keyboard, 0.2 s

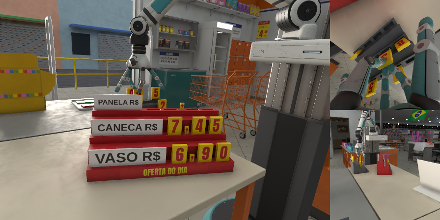R -109 146 867, 0 100 0, -50 0 87, 7, tips 0 -12 146, 104 -34 137, 6 10 146, -6 10 146, -103 -34 137. Base. Camera 338, 1 26 97, 100 -6 0

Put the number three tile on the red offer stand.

> d14 r31 s34 e3 z4 index -1 0 1 little 3 1 2
